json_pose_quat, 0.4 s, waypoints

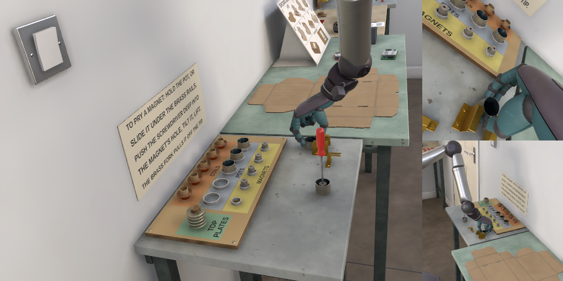R 526 -216 14, 0 0 -100, 100 9 0, 26, tips 15 24 124, 24 64 126, 6 67 125, -10 41 62, -21 40 55. Base. Camera 242 772 554, 46 -77 -44, -88 -44 -15
{"arm": {"position": [0.526, -0.216, 0.014], "rotation": [0.001, -0.673, -0.740, 0.001], "gripper": 0.026, "thumb": [0.015, 0.024, 0.124], "index": [0.024, 0.064, 0.126], "middle": [0.006, 0.067, 0.125], "ring": [-0.010, 0.041, 0.062], "little": [-0.021, 0.040, 0.055]}, "base": [0.000, 0.000, 0.000]}

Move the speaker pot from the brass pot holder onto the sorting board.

{"arm": {"position": [0.545, -0.210, 0.041], "gripper": 0.011, "thumb": [0.016, 0.035, 0.122], "index": [0.023, 0.058, 0.124], "middle": [0.006, 0.063, 0.124], "ring": [-0.010, 0.042, 0.057], "little": [-0.021, 0.040, 0.053]}}
